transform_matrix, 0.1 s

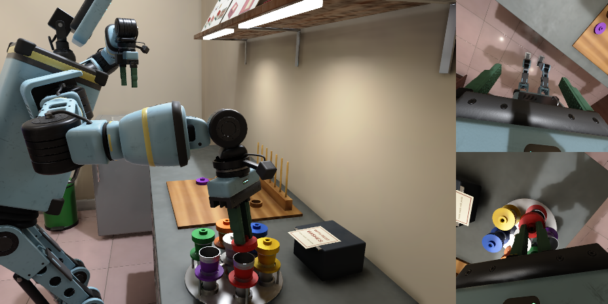R 241 -779 134, 8 -18 -98, -93 -37 0, 16. L 348 114 364, 0 0 -100, 0 -100 0, 110. Base. Camera -129 -1251 456, 56 79 -26, 82 -57 1
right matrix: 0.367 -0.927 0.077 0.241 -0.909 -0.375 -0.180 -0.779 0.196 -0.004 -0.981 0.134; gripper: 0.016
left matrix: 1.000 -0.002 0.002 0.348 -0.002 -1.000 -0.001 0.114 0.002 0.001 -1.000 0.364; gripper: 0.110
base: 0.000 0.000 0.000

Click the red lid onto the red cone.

right matrix: 0.368 -0.927 0.077 0.235 -0.909 -0.376 -0.180 -0.781 0.195 -0.004 -0.981 0.123; gripper: 0.000
left matrix: 1.000 -0.002 0.001 0.348 -0.002 -1.000 -0.001 0.114 0.001 0.001 -1.000 0.364
